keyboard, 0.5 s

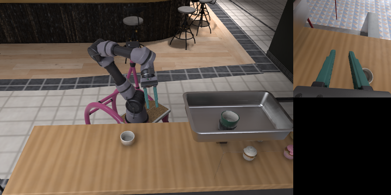R 36 711 816, 15 68 -72, -99 5 -16, 32. Camera 973, 1 63 78, 100 -1 0

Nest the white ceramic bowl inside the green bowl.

> a91 f71 w14 q1
